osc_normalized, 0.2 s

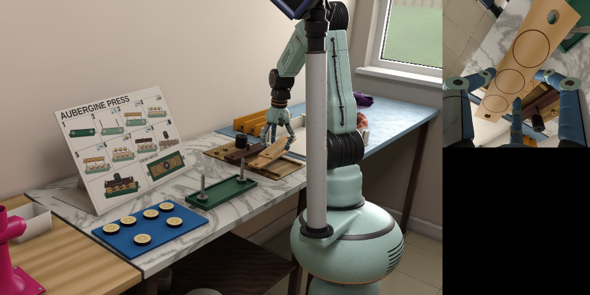R 301 -167 122, 0 0 -100, 97 22 0, 68, tips 0 -46 146, 34 22 145, -33 21 146. Base. Camera -595 1218 721, 60 -72 -36, -75 -65 5

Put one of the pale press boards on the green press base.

[0.053, 0.264, 0.047, 0.006, 0.007, -0.057, 0.26, 0.000, 0.000, 0.000, 0.000, 0.000, 0.000, 0.000, 0.000, 0.000, 0.000, 0.000, 0.000]
